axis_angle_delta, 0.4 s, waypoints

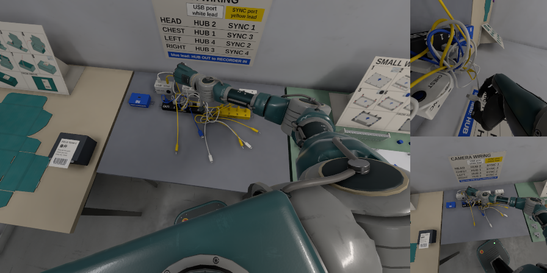R 699 -123 135, 84 -30 -45, 37 93 6, 2, tips 19 34 106, 19 57 108, 6 45 63, -10 43 56, -22 42 51. Base. Head -18 65. Camera 111 -22 741, 39 -13 -91, -31 -95 0

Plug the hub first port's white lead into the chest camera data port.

position: 0.0 0.0 -0.9; gripper: 0.0; thumb: 0.0 0.7 -0.4; index: 0.1 -0.8 -0.5; middle: 0.0 -0.1 0.1; ring: 0.0 0.0 0.0; little: 0.1 0.0 0.0
base: 0.0 0.0 0.0
